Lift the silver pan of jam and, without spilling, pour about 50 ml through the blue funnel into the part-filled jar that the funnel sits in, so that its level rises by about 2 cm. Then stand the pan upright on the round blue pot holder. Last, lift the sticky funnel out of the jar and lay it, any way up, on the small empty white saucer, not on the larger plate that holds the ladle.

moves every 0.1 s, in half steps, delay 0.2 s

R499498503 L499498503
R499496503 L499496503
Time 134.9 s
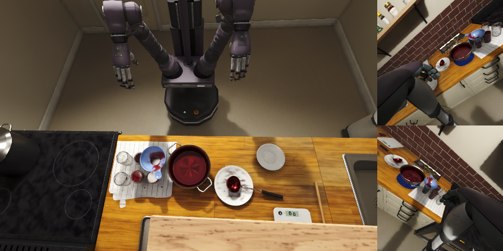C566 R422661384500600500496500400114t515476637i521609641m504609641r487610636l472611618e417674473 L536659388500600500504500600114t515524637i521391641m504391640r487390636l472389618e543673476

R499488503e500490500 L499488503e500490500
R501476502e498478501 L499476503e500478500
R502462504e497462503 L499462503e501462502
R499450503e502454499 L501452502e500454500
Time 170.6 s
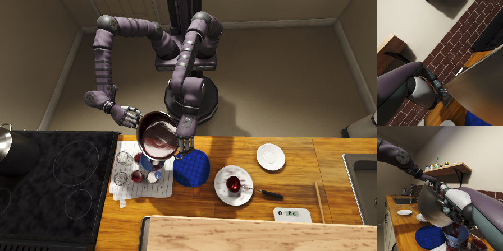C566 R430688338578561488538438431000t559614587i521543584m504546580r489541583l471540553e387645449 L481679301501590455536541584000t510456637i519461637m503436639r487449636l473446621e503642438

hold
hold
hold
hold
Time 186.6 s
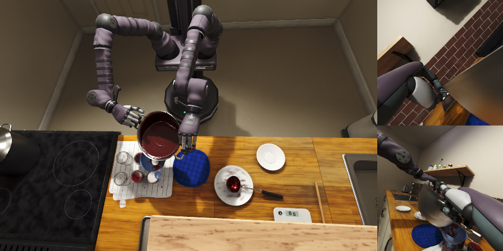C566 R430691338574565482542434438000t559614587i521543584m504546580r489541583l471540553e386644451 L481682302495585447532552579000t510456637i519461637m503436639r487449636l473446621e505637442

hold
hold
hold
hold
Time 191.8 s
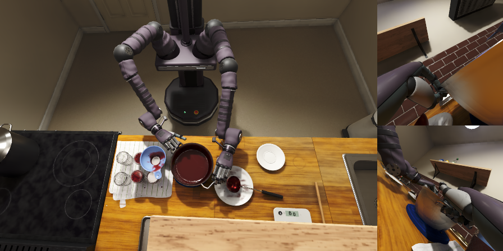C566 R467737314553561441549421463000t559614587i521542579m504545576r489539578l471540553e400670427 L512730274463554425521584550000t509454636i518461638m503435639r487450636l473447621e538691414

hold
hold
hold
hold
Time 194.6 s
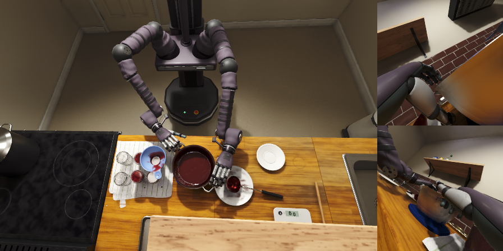C566 R465740318554559440540419457000t571608589i522580619m505586627r487577620l469568603e398670428 L512731274462555425522584550086t515508640i521408640m504407640r488406636l473404621e538691414

R497504508m500497500
R494502507
R494502507m500497499 L500496504
R494500507
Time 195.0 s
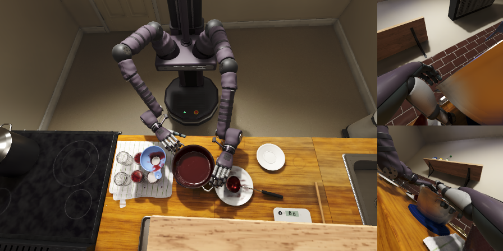C566 R465740318555559440540419457000t571608589i522580619m505586627r487578621l469568603e398670428 L512730273462555425522584551086t515508640i521408640m504407640r488406636l473404621e538691414

R494500507
R494498507
R495500509
R493498509
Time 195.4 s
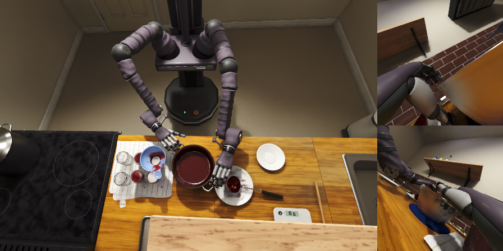C566 R465740319554559441540419456000t571608589i522581619m505584627r487578621l469568603e397669428 L512730273462555425522584550086t515508640i521408640m504407640r488406636l473404621e538691414

R493500509r500500499
R492498508i500498499
R492500508i500497499 L500496504
Rr500499500
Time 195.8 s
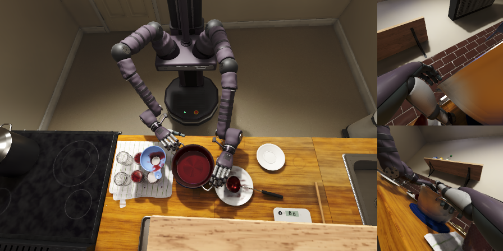C566 R464740320554559441540420456000t571608589i522581620m505584627r487578621l469568603e397669428 L512730273462555425522584550086t515508640i521408640m504407640r488406636l473404621e538690414

R494498507 L500494504
R496486506 L503490512
R497472503 L509484520
R499452503 L519474533
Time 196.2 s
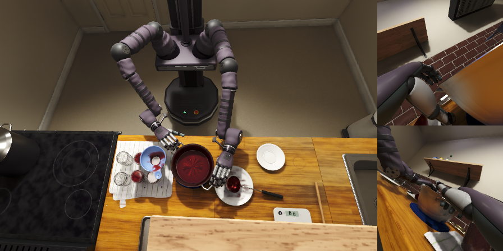C566 R463741320554559441540420456000t571608589i522580619m505584627r487578620l469568603e396669429 L512730274462555425522584550086t515508640i521408640m504407640r488406636l473404621e538690414

R499434503i501498499 L527468543
R496416511i501499499 L530462550
R489404520 L530462550
R485396531i500502500 L524452544
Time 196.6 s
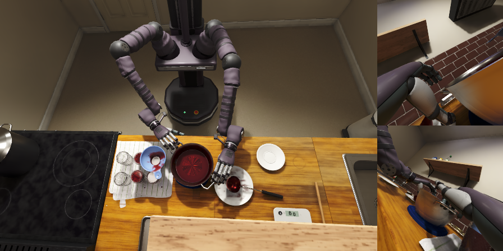C566 R463733320554559441540420456000t571608589i523578619m505584627r487577620l469568603e396663431 L515726278462555425521584550086t515508640i521408640m504407640r488406636l473404621e543679417

R477390536i499502501 L520440537t500497499i500506500m500505500r500505500l500505500
R458400538501502502500 L512418528t500490499i500513500m500512500r500512500l500512500
R436418532503504503500 L503406523t500489500i500513500m500512500r500512500l500512500
R409446522507506506500 L482414523502500499500t500488500i500512500m500512500r500512500l500512500
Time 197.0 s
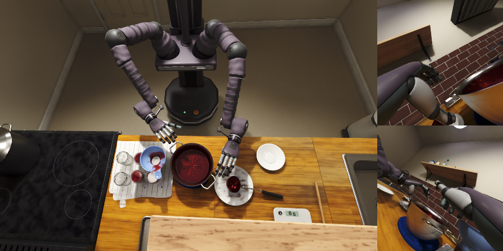C566 R460716325554559440540419456000t571608589i523580619m505584627r487577620l469568603e393650441 L520718285462555425521584550081t515506639i521411640m504410640r488409636l473407621e547667422

R390466513509508507500 L457432527506500498500t500490500i500512500m500512500r500512500l500512500e477438527
R378478510510510509500 L427458534511500495500t500492500i500511500m500512500r500512500l500512500
R372482508512512508500 L408476538514498492500t500494500i500504500m500510500r500507500l500506500
R372484508512512508500 L394488542516498491500t500494500i500504500m500505500r500506500l500505500
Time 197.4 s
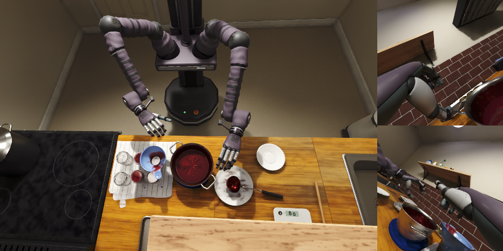C566 R445707328550563441541422452000t571608589i522580619m505584627r487577620l469568603e388644450 L516705289463556426522583552050t515492639i521428640m504426640r488426636l473424621e545656427

R372484508512512508500 L388492544516498491500t500494500i500503500m500503500
R372484508510512509500 L388496544518498490500t500502500i500502500m500501500
R374484507510512509500 L387496545518498490500t500491499i500508498m500504499
R396486506508510508500 L387494545516498491500t500497500i500501500m499500500
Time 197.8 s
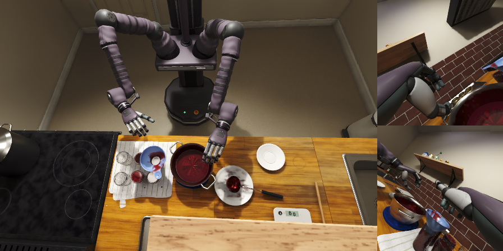C566 R423705329543569442541428444000t571608589i522580619m505584627r487577620l469568603e384641456 L499703296466564431525577559036t515485639i521434640m504434640r488433636l473430621e536647431

R419490505507508506500 L388496544516500491500t501485498i500506499m500503499
R454492505 L390496543516500491500t500501501i500497502m500498501
L390496543518498490500i500497501
L388494542518498490500t499506501
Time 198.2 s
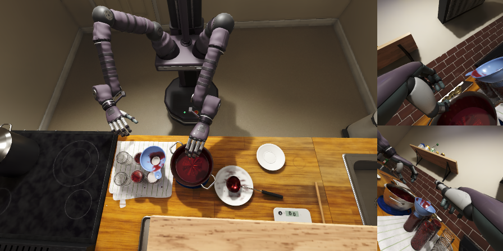C566 R405704330537574443540432438000t571608589i522580619m505584627r487577620l469568603e382640459 L480703304470572437528569566024t516477639i521438640m504436640r488434636l473431621e523641436

L388494542516498491500
L390494543516498491500
L392496543516498491500
L407492536514498492500
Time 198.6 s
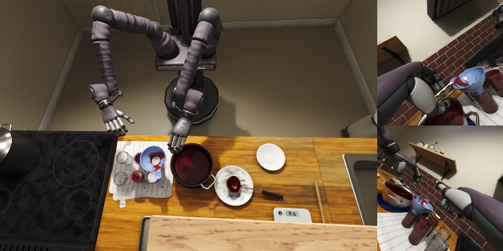C566 R403704330536574444540433438000t571608589i522580619m505584627r487577620l469568603e381640459 L461703311475579444531561573032t515482640i521434641m504434641r488434636l473431621e504638441

L430494529510498493500
L461496517
L484498509
hold
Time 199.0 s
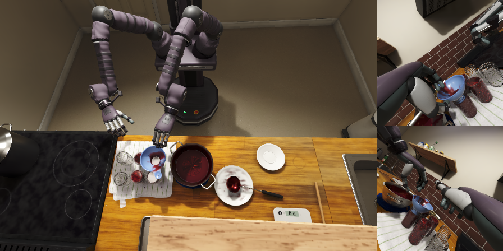C566 R403704330536574444540433438000t571608589i522580619m505584627r487577620l469568603e382640459 L446703317479584451533554578032t515482640i521434641m504434641r488434636l473431621e489640447

hold
hold
hold
hold
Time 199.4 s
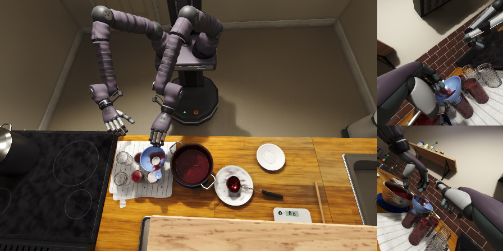C566 R404704330536574444540433438000t571608589i522580619m505584627r487577620l469568603e382640459 L445703317479585451533553578032t515482640i521434641m504434641r488434636l473431621e488640447

L503498503
R505498502 L505498502
hold
L505498502
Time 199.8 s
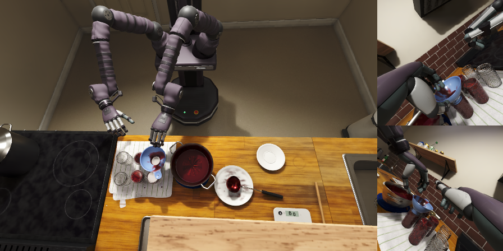C566 R404704330536574444540433438000t571608589i522580619m505584627r487577620l469568603e382640459 L445703317479585451533553578032t515482640i521434641m504434641r488434636l473431621e488640447

hold
hold
hold
hold
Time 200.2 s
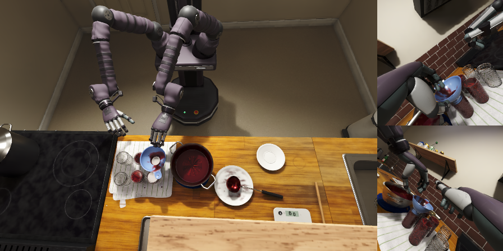C566 R404704330536574444540433438000t571608589i522580619m505584627r487577620l469568603e382640459 L445703317479585451533553578032t515482640i521434641m504434641r488434636l473431621e489640447

hold
hold
hold
hold
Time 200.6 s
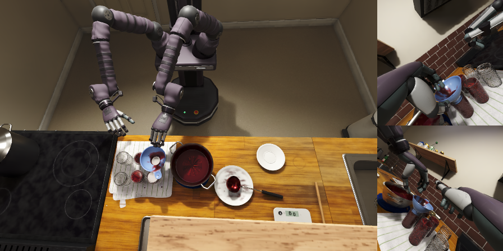C566 R404704330536574444540433438000t571608589i522580619m505584627r487577620l469568603e382640459 L445703317479585451533553578032t515482640i521434641m504434641r488434636l473431621e489640447

hold
hold
hold
hold
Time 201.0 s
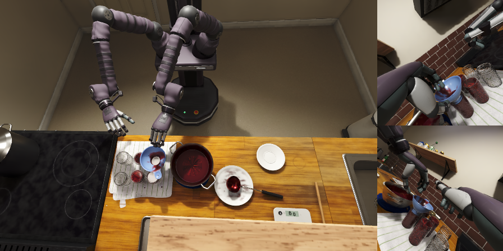C566 R404704330536574444540433438000t571608589i522580619m505584627r487577620l469568603e382640459 L445703317479585451533553578032t515482640i521434641m504434641r488434636l473431621e489640447

hold
hold
hold
hold
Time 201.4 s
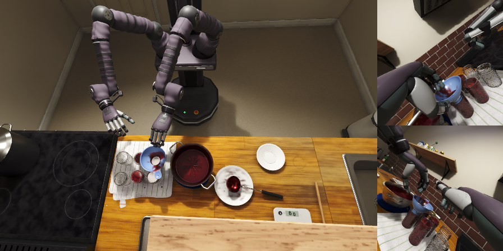C566 R404704330536574444540433438000t571608589i522580619m505584627r487577620l469568603e382640459 L445703317479585451533553578032t515482640i521434641m504434641r488434636l473431621e489640447

hold
hold
hold
hold
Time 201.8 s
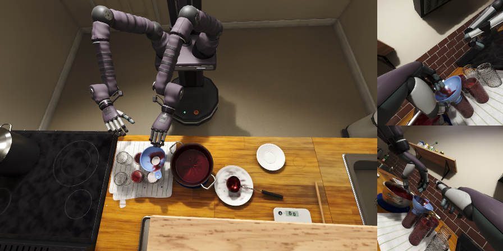C566 R404704330536574444540433438000t571608589i522580619m505584627r487577620l469568603e382640459 L445703317479585451533553578032t515482640i521434641m504434641r488434636l473431621e489640447

hold
hold
hold
hold
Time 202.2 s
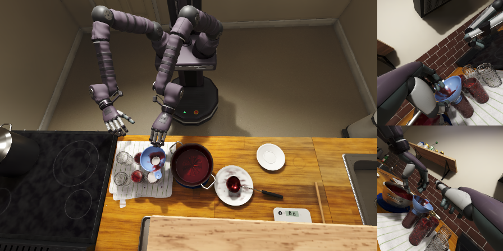C566 R404704330536574444540433438000t571608589i522580619m505584627r487577620l469568603e382640459 L445703317479585451533553578032t515482640i521434641m504434641r488434636l473431621e489640447

hold
hold
hold
hold
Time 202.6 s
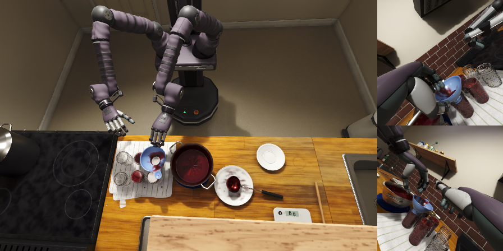C566 R404704330536574444540433438000t571608589i522580619m505584627r487577620l469568603e382640459 L445703317479585451533553578032t515482640i521434641m504434641r488434636l473431621e489640447

hold
hold
hold
hold
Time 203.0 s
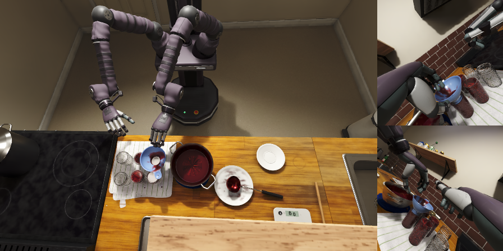C566 R404704330536574444540433438000t571608589i522580619m505584627r487577620l469568603e382640459 L445703317479585451533553578032t515482640i521434641m504434641r488434636l473431621e489640447

hold
hold
hold
hold
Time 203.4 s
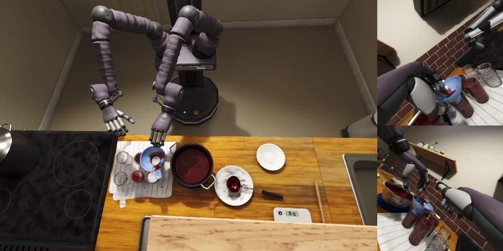C566 R404704330536574444540433438000t571608589i522580619m505584627r487577620l469568603e382640459 L445703317479585451533553578032t515482640i521434641m504434641r488434636l473431621e489640447

hold
hold
hold
hold
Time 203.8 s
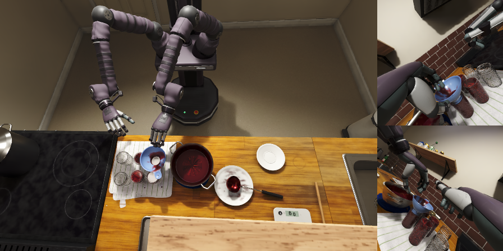C566 R404704330536574444540433438000t571608589i522580619m505584627r487577620l469568603e382640459 L445703317479585451533553578032t515482640i521434641m504434641r488434636l473431621e489640447

hold
hold
hold
hold
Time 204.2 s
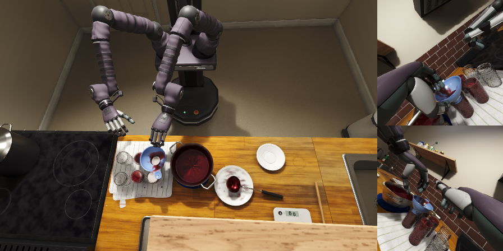C566 R404704330536574444540433438000t571608589i522580619m505584627r487577620l469568603e382640459 L445703317479585451533553578032t515482640i521434641m504434641r488434636l473431621e489640447

hold
hold
hold
hold
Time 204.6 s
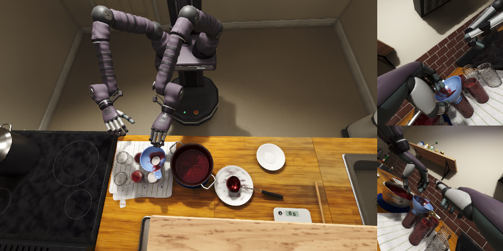C566 R404704330536574444540433438000t571608589i522580619m505584627r487577620l469568603e382640459 L445703317479585451533553578032t515482640i521434641m504434641r488434636l473431621e489640447

hold
hold
L501504497
L499512494
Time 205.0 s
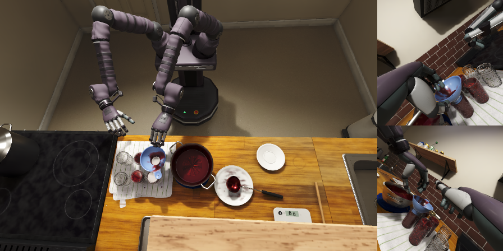C566 R404704330536574444540433438000t571608589i522580619m505584627r487577620l469568603e382640459 L445703317479585451533553578032t515482640i521434641m504434641r488434636l473431621e489640447

L497526488
L493536483
L491544480
L490544476
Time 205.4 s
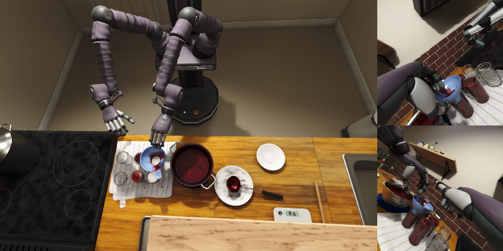C566 R404704330536574444540433438000t571608589i522580619m505584627r487577620l469568603e382640459 L445706316479585451533553578032t515482640i521434641m504434641r488434636l473431621e488643445

L493538479
L495528485
hold
L501506497
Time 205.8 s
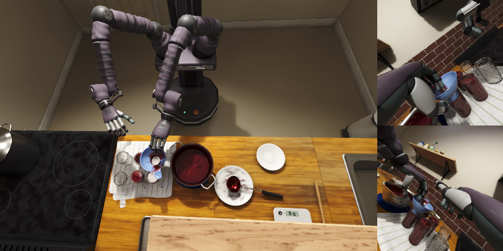C566 R404704330536574444540433438000t571608589i522580619m505584627r487577620l469568603e382640459 L443714312480585451533553578032t515482640i521434641m504434641r488434636l473431621e486649441

L501500502
Lt500494500i500505500m500505500r500505500l500505500
hold
Li500505500m500505500r500506500l500505500
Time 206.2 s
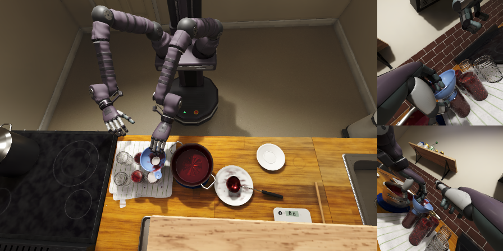C566 R404704330536574444540433438000t571608589i522580619m505584627r487577620l469568603e382640459 L442715311479585451533553578032t515482640i521434641m504434641r488434636l473431621e486650440

Lt500496500i500505500m500505500r500506500l500505500
Lt500496500i500505500m500505500r500505500l500505500
Lt500496500i500505500m500505500r500506500l500505500
Lt500496500i500505500m500505500r500506500l500505500
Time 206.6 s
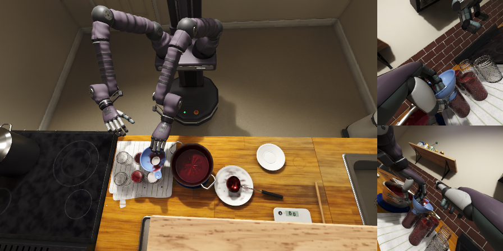C566 R404704330536574444540433438000t571608589i522580619m505584627r487577620l469568603e382640459 L442715311479585451533553578019t515475640i521441641m504441641r488442636l473438621e486650440

Lt500496500i500505500m500505500r500506500l500505500
Lt500496500i500505500m500505500r500506500l500505500
Lt500495500i500506500m500505500r500506499l500505500
Lt500495500i500506500m500505500r500502499l500505500
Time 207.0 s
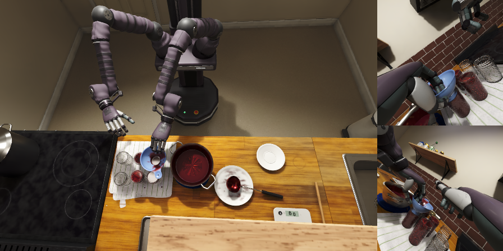C566 R404704330536574444540433438000t571608589i522580619m505584627r487577620l469568603e382640459 L442715311479585451533553578007t515470640i521447641m504448641r487449636l473444621e486650440

Lt499499500i500501500m500501500r500501499l500506500
Lt500494498i500503498m500500499r500501499
Lt501488496i499505496m500501498
Lt501484495i499508496m500503498r501502499
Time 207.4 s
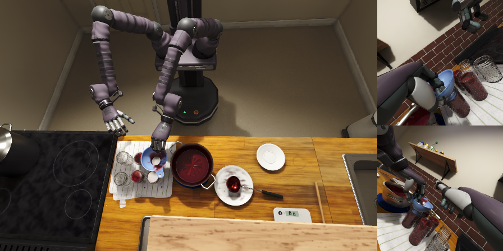C566 R404704330536574444540433438000t571608589i522580619m505584627r487577620l469568603e382640459 L442715311479585451533553578002t515468640i521451641m504452641r487451636l473451621e486650440

Lt501486495r501503499
Lt501486495i499510496m500503499l500502500
hold
Lt500487496
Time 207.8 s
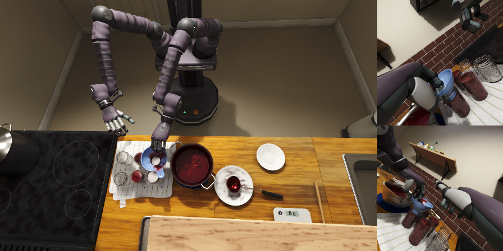C566 R404704330536574444540433438000t571608589i522580619m505584627r487577620l469568603e382640459 L442715311479585451533553578000t516465639i521450641m504453639r488451636l473452621e486650440

hold
hold
hold
hold
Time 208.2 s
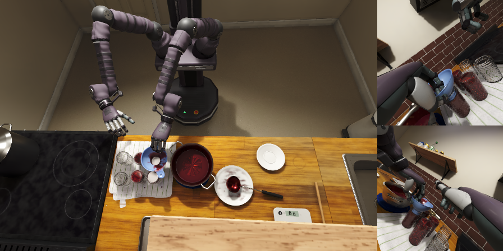C566 R404704330536574444540433438000t571608589i522580619m505584627r487577620l469568603e382640459 L442715311479585451533553578000t516466639i521451641m504453639r488452636l473454621e486650440

hold
hold
hold
L503496501
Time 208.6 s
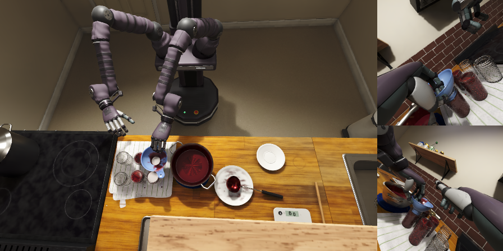C566 R404704330536574444540433438000t571608589i522580619m505584627r487577620l469568603e382640459 L442715311479585451533553578000t516466639i521451641m504453639r488452636l473454621e486650440

L503488501
L503476501
L502462504
L502450504
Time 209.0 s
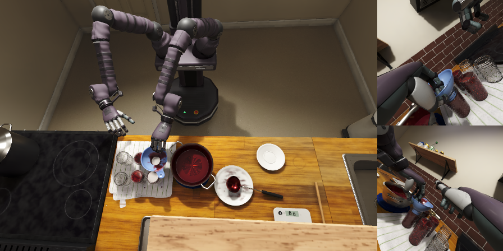C566 R404704330536574444540433438000t571608589i522580619m505584627r487577620l469568603e382640459 L442715311479585451533553578000t516466639i521451641m504453639r488452636l473454621e486649440

L502446504
L503444501
L503452501
L503464503
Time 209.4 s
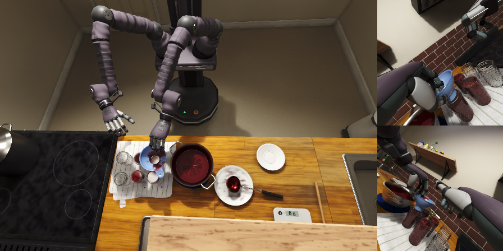C566 R404704330536574444540433438000t571608589i522580619m505584627r487577620l469568603e382640459 L442707311479585451533553578000t516466639i521451641m504453639r488452636l473454621e486647442

L503478503
hold
hold
hold
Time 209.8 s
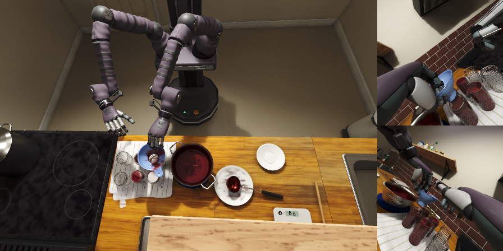C566 R404704330536574444540433438000t571608589i522580619m505584627r487577620l469568603e382640459 L442702311479585451533553578000t516466639i521451641m504453639r488452636l473454621e486646443

hold
hold
hold
hold
